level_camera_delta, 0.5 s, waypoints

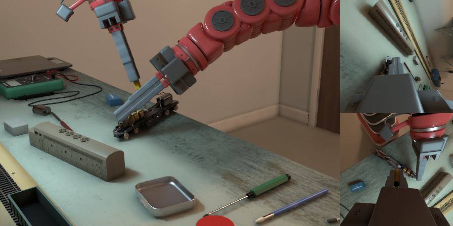R -76 193 801, 31 94 -14, -5 -13 -99, 10. L -91 240 711, -77 57 -28, -61 -78 11, 0. Camera 1140, -1 32 95, 100 3 0

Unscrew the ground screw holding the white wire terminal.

R497498501500500500491 L500501500500500500500
